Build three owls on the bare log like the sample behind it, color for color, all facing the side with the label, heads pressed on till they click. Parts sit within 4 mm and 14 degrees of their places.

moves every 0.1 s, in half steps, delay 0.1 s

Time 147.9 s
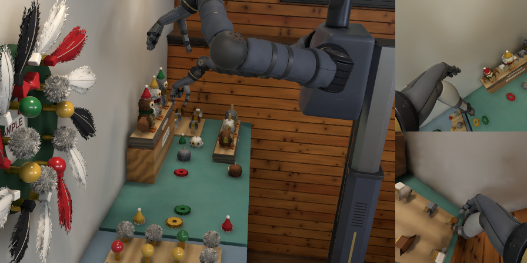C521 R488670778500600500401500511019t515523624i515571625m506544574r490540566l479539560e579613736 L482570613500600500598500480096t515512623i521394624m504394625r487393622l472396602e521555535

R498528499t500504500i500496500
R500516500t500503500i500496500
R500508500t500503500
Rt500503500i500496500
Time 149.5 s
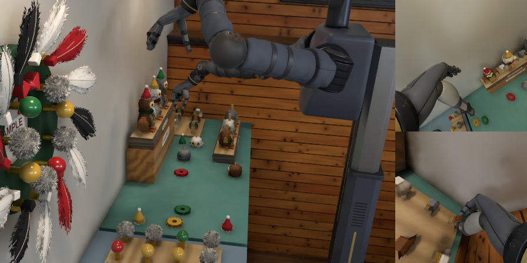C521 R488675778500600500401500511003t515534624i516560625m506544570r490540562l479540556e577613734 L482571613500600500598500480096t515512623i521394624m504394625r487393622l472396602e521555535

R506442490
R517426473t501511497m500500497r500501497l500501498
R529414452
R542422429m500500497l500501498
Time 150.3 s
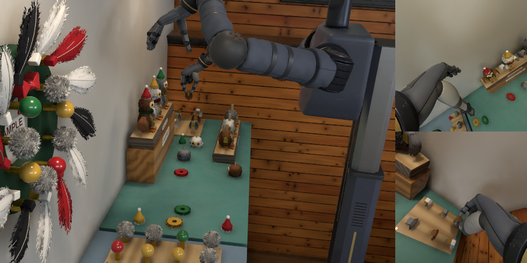C521 R500649758499600502401499512002t516535624i516559625m506544563r490542557l478541551e601617744 L482570613500600500598500480096t515512623i521394624m504394625r487393622l472396602e521555535

R564490394
R562496393501502498500
R561502395
R562508393
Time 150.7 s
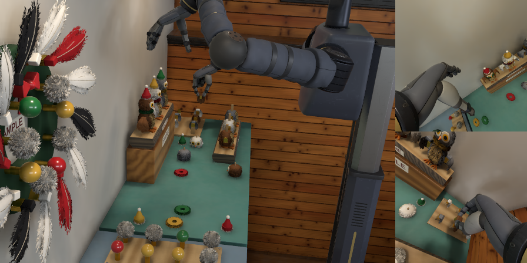C521 R513646735500600503401500513002t516535624i516560625m506545563r490543556l478542551e614618745 L482571613500600500598500480096t515512623i521394624m504394625r487393622l472396602e521555535

R561514395
R561520395
R561524396501502498500
R558530402
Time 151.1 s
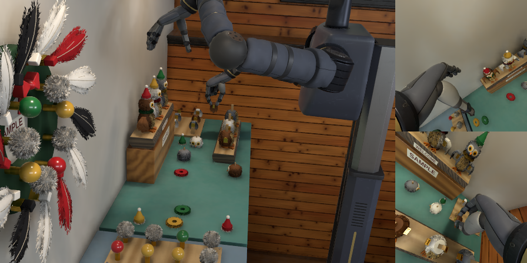C521 R527648712500600503401500514002t516535624i516560625m506545563r490543556l478542551e621623742 L482571613500600500598500480096t515512623i521394624m504394625r487393622l472396602e521555535

R553536410
R539536435
R523534460
R511522481
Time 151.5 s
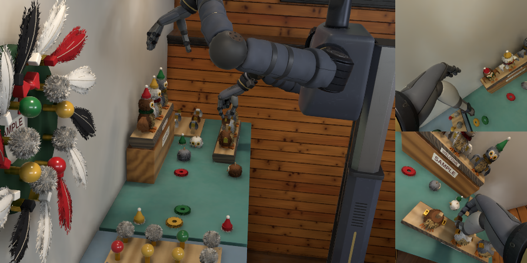C521 R538656694500600504401500515002t516535624i516560625m506545563r490543556l478542551e625631734 L482571613500600500598500480096t515512623i521394624m504394625r487393622l472396602e521555535

hold
hold
hold
R500502500
R500508500
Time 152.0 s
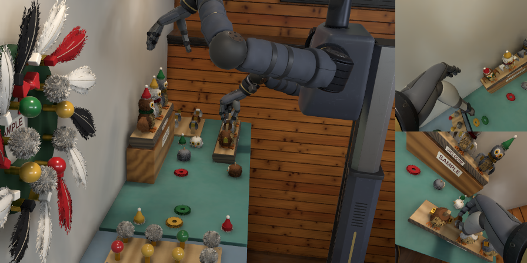C521 R539658691501600503401500514002t516535624i516560625m506545563r490543556l478542551e626632733 L482571613500600500598500480096t515512623i521394624m504394625r487393622l472396602e521555535

R499512502501500498500
R499512502
R499510502498500499500
R500510500498500499500
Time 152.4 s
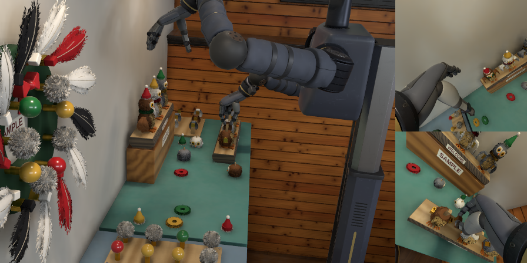C521 R539661691501600504401501514002t516535624i516560625m506545563r490543556l478542551e626632732 L482571613500600500598500480096t515512623i521394624m504394625r487393622l472396602e521555535

R499510502
R500512500t502511496
R500512500499500497500
R498512499
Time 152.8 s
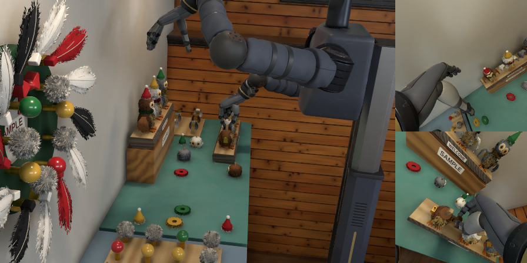C521 R539663692502600503401501514002t516535624i516560625m506545563r490543556l478542551e627633732 L482571613500600500598500480096t515512623i521394624m504394625r487393622l472396602e521555535

R497510501
R500508500
R502510501
R502510501
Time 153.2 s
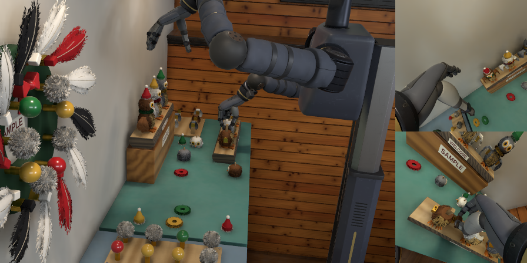C521 R539665692503600503401503514002t516535623i516560625m506545563r490543556l478542551e627633732 L482571613500600500598500480096t515512623i521394624m504394625r487393622l472396602e521555535

R500510500
R500510500
R500510500
R500508500
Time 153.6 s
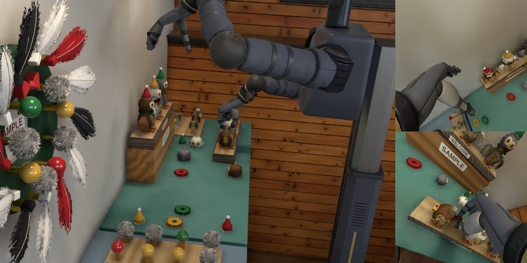C521 R539668692503600503401503514002t516535623i516560625m506545563r490543556l478542551e628633731 L482571613500600500598500480096t515512623i521394624m504394625r487393622l472396602e521555535

hold
hold
hold
Rt501507498i501492498
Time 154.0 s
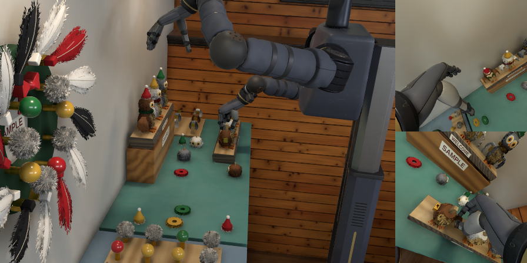C521 R539669692503600503401503514002t516535623i516560625m506545563r490543556l478542551e628633731 L482570613500600500598500480096t515512623i521394624m504394625r487393622l472396602e521555535

R500498500t500502499i500498499
Rt500499500i500501500
R500498500t500498500i500502500
Rt500497500i500503500
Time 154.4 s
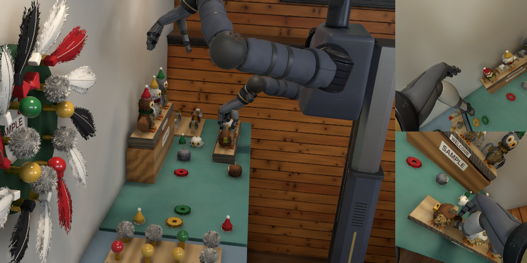C521 R539668692503600503401503514004t516534623i516561625m506545563r490543556l478542551e628633731 L482571613500600500598500480096t515512623i521394624m504394625r487393622l472396602e521555535

Rt500495500i500504500
Rt500495500i500505500m500501503r500498503l500499501
R500494500t499493501i499506501m500498507r500498506l501498505
R500482500m500498508r500499505l500498504
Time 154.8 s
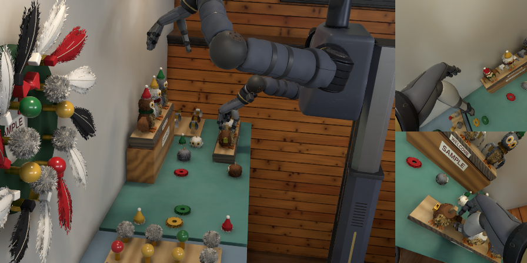C521 R539668692503600503401503514013t516528623i516566625m506545565r490541558l478541551e628633731 L482571613500600500598500480096t515512623i521394624m504394625r487393622l472396602e521555535

R494472506t499496501i499503500m500499507r500500503l501498506
R478466520t500498500r500500502
R460468539r500500502l501500504
R443474564499498502500m500500501r500500502l500500502e467472530
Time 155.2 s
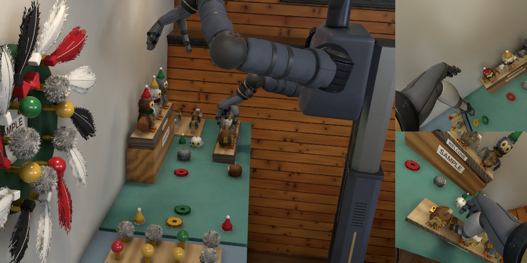C521 R537663694503600503401503514018t515523624i515570625m507543573r490541562l479539557e625632733 L482570613500600500598500480096t515512623i521394624m504394625r487393622l472396602e521555535

R434482580m500500501r500500502e470466533
R437488591r500500502e474470529
R442492596499500502500
R449496600
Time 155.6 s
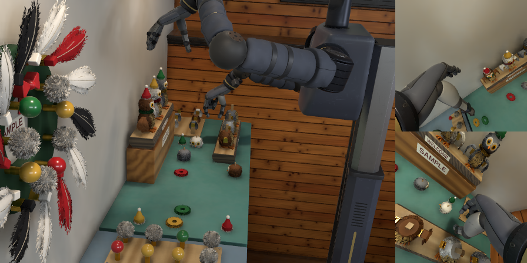C521 R524659710503600502401502513019t515523624i515571625m507543574r490541565l478539559e619626739 L482571613500600500598500480096t515512623i521394624m504394625r487393622l472396602e521555535

R454498603499500502500
R462502605
R469506609499498502500
R475510610
